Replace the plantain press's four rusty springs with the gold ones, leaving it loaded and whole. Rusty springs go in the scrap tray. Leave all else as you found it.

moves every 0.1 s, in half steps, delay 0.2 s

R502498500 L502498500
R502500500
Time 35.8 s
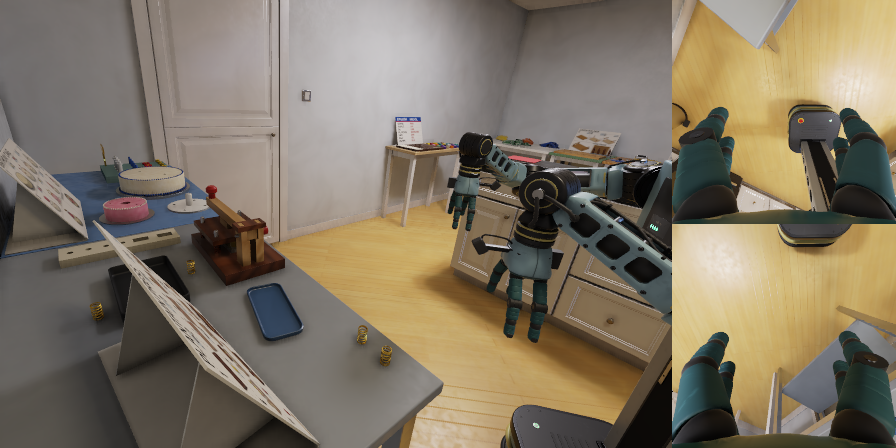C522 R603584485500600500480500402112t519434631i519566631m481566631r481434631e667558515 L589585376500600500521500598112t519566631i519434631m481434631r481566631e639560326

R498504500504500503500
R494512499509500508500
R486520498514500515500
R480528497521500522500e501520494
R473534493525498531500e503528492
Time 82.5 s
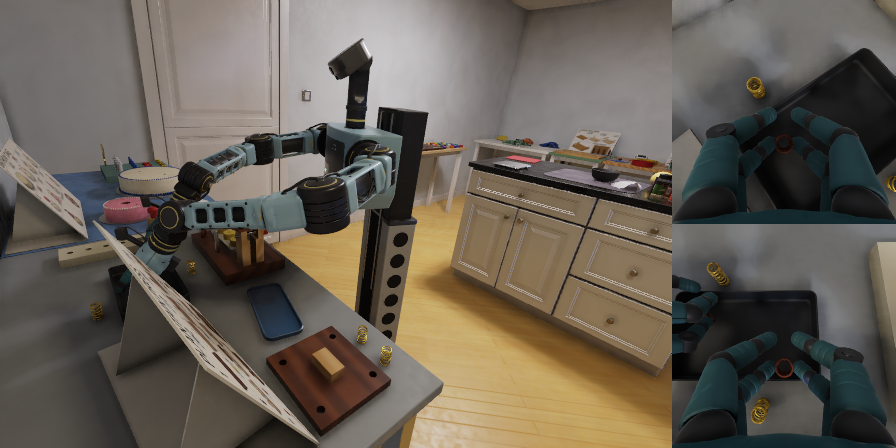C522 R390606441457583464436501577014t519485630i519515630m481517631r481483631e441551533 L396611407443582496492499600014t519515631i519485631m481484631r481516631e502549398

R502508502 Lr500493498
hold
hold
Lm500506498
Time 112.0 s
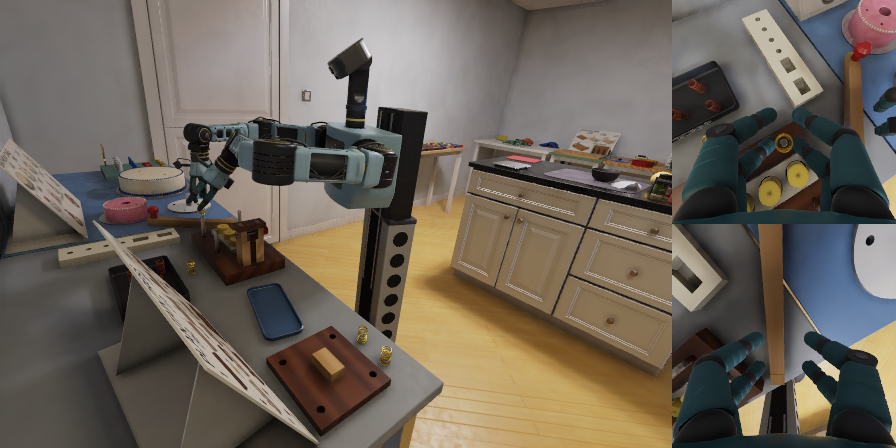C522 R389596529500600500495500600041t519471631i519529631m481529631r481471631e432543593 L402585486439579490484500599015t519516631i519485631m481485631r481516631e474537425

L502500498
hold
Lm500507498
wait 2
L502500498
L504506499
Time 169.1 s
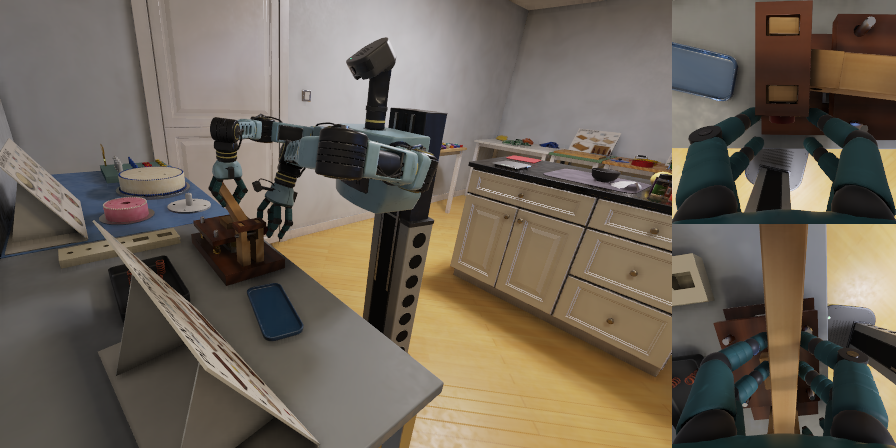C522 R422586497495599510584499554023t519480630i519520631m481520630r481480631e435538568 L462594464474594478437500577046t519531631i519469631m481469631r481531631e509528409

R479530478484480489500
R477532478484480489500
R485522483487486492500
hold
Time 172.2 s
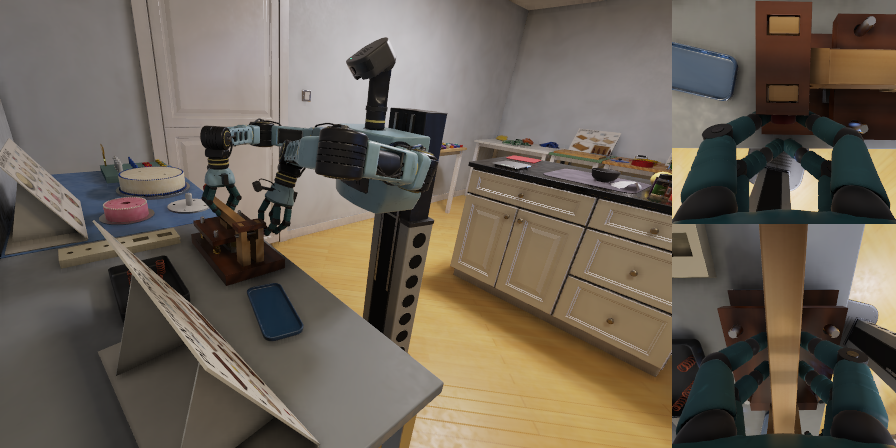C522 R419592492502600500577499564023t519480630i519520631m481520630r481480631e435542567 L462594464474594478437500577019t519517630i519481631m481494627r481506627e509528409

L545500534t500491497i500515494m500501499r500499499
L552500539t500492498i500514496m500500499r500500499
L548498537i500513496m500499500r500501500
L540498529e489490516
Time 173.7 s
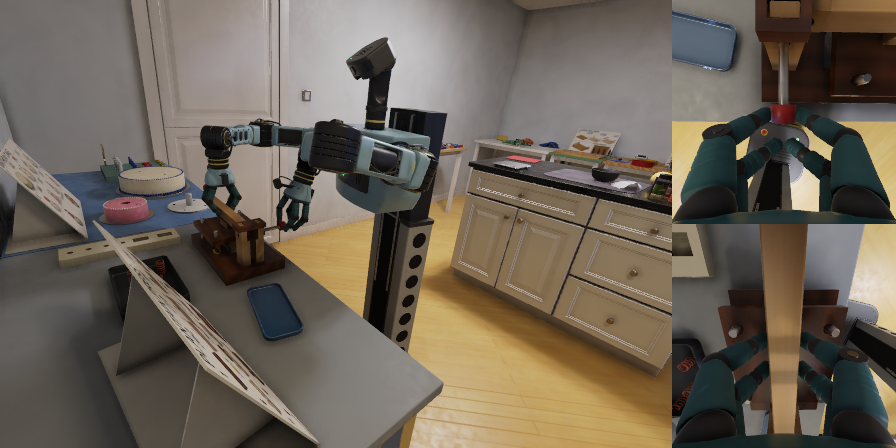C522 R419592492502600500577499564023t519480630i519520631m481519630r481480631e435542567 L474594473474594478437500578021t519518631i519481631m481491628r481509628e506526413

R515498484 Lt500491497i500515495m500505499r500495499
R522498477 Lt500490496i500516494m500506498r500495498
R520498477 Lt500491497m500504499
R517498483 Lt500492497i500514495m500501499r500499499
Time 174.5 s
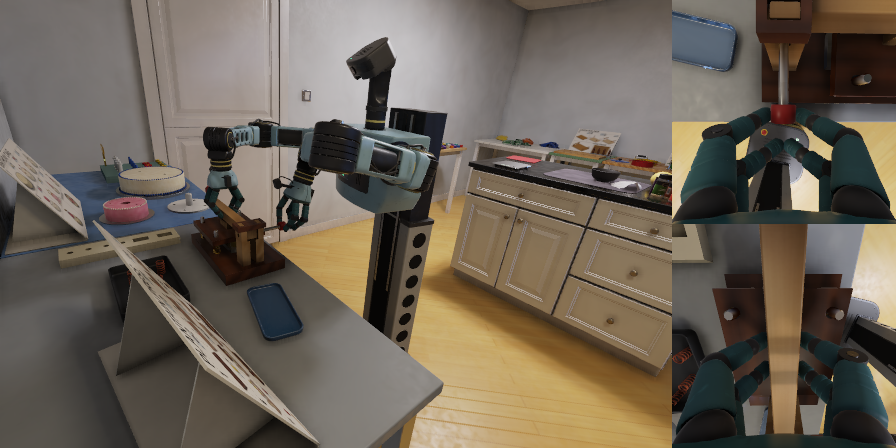C522 R422592488502600500577499564023t519480630i519520631m481519630r481480631e435542564 L473594473474594478437500578020t519517631i519481631m481492627r481508627e506526413

L490498490
R502498500 L491498492
hold
hold
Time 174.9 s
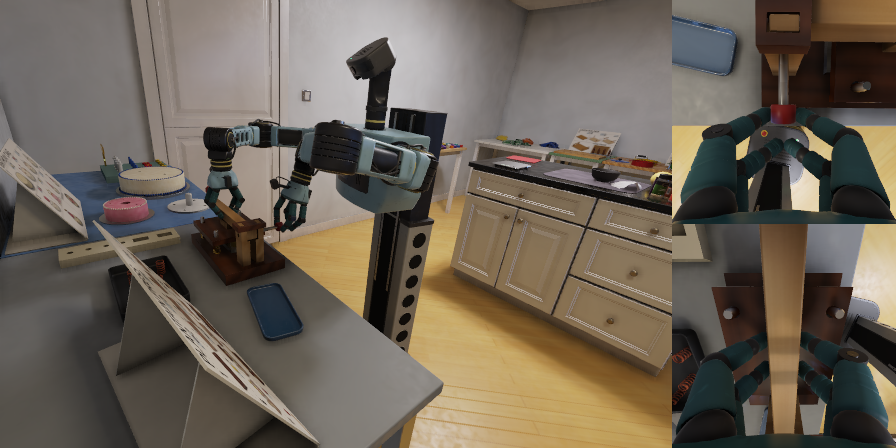C522 R422592488502600500577499564023t519480630i519520631m481519630r481480631e435542563 L472594472474594478437500578020t519517631i519481631m481492628r481508627e506526412

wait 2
L497500495
Rt500519493i500466481 L490500488
L477500478
L467498470
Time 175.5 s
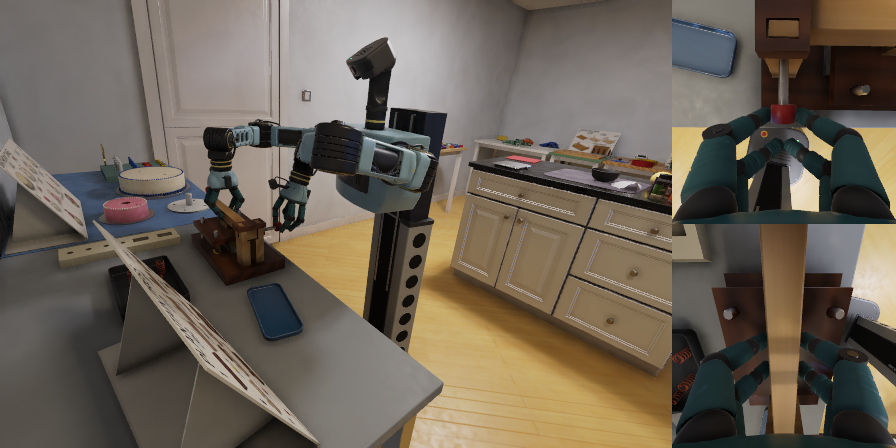C522 R422593488502600500577499564023t519480630i519520631m481519630r481480631e435542563 L471594471474594478437500578020t519517631i519481631m481492628r481508627e506526412

L461498467
L463498467
L472498475
L482498485
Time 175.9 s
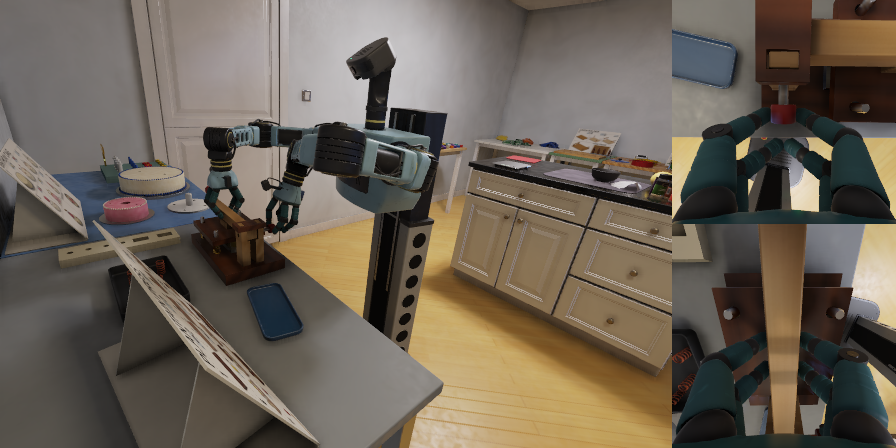C522 R422593488502600500577499564023t519480630i519519630m481519630r481480631e435542563 L466594467474594478437500578020t519517631i519481631m481492628r481508627e508527410

L491500492
hold
hold
hold
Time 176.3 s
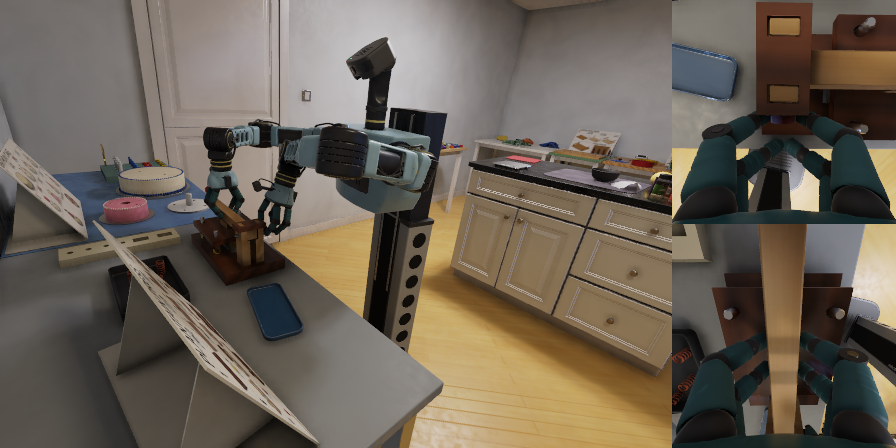C522 R422593488502600500577499564023t519480630i519519630m481519630r481480631e435542563 L462594464474594478437500578020t519517631i519481631m481492628r481508627e509527408

Rt500515495i500474488m500475488r500525489 L502498500t500494498i500510497
R502492500t500505499i500491497m500491497r500509498 Lt500498499i500503499
R502472500t500499500i500501500m500501500r500499500 L504496501t500501500i500499500m500499500r500501500
R503448505t500497500i500503500m500503500r500497500 L504492501t500503500i500497500m500497500r500503500
R506416515t500495500i500505500m500505500r500495500 L508478503t500505500i500495500m500494501r500506501
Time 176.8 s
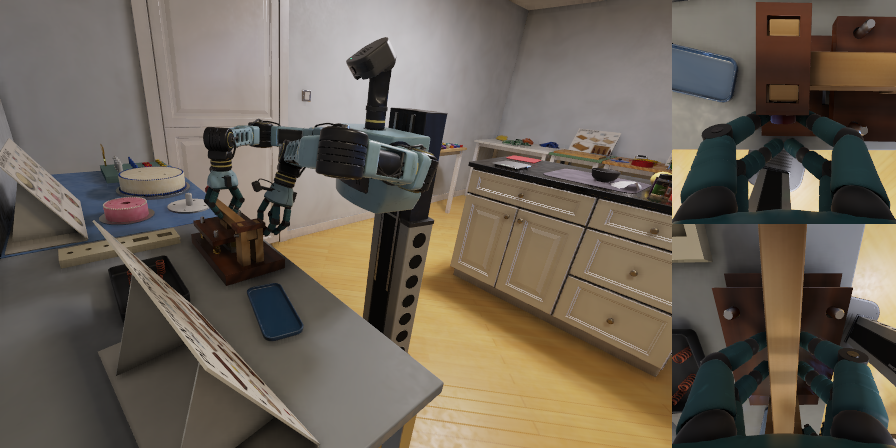C522 R422592488502600500577499564026t519479631i519521631m481520630r481478631e435542563 L462594464474594478437500578022t519518631i519480631m481492628r481508627e509527408

R509392530t500483500i500517500m500517500r500483499 L513458506t500517500i500483500m500479503r500521503
R513380545t500485500r500485499 L525426508t500518500i500483499m500475503r500525503
R513378555t500490500i500512500m500512501r500489500e510448534 L535400506t500513500i500488499m500478502r500522502
R511398553i500505500r500496500e512448535 L552382495
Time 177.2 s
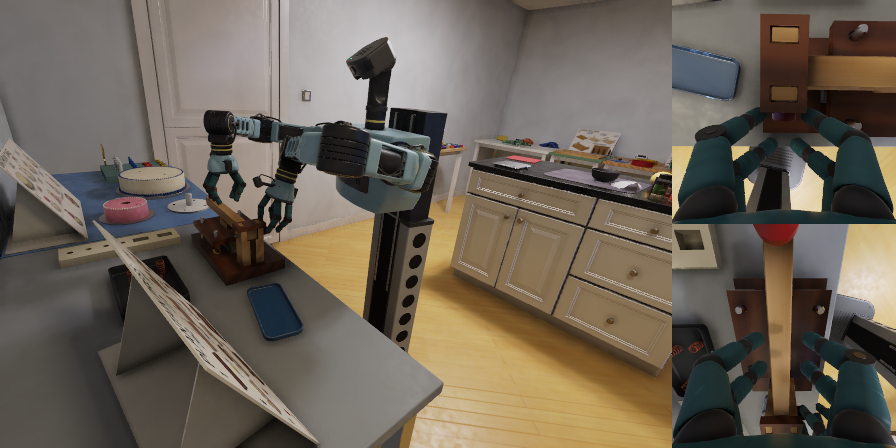C522 R423579491501600499577499564046t519468631i519530631m481530630r481469631e435538565 L463590464474594478437500578042t519529631i519471632m481481630r481519630e510526408

R509422542e513450529 L560380484i500498500m500493500r500507500
R508454524e509466516 L558398480
L546424481
R504492503 L529456487
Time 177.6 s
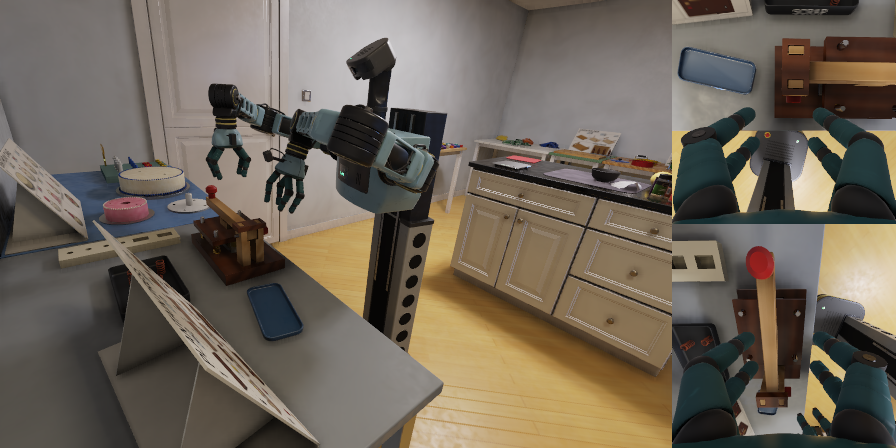C522 R424563499501600499577500564059t519462631i519538631m481538631r481462631e437530571 L470572463473594479437499578059t519538631i519462631m481464631r481536631e516519406

R502498502500500500500 L515478494
hold
hold
L502498500
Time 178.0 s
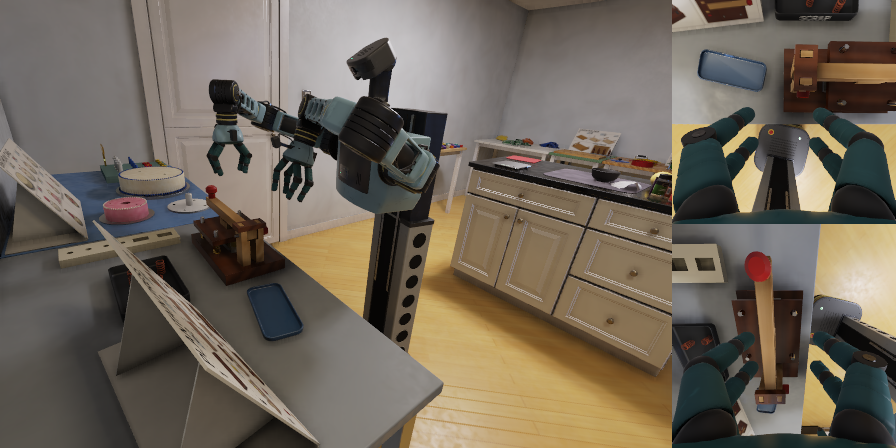C522 R425561499502600499577499564060t519462631i519538631m481538631r481462631e437527572 L475564461473594478437500578060t519538631i519462631m481463631r481537631e521515404

hold
hold
hold
hold
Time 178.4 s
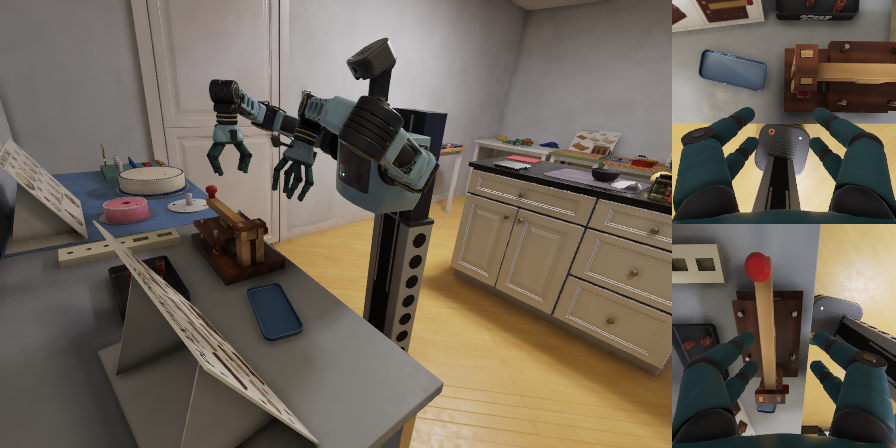C522 R425561500502600499577499564060t519462631i519538631m481538631r481462631e437527572 L475564461474594478437500578060t519538631i519462631m481463631r481537631e521515404

hold
hold
hold
hold
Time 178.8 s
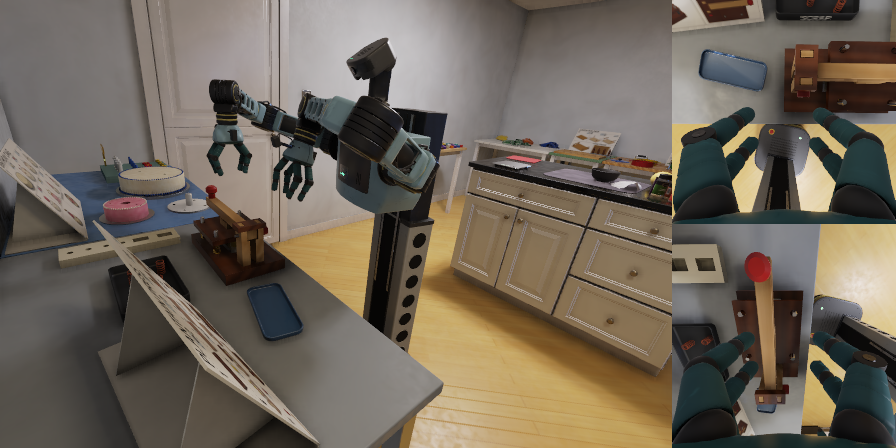C522 R425561500502600499577499564060t519462631i519538631m481538631r481462631e437527572 L475564461474594478437500578060t519538631i519462631m481463631r481537631e521515404

done
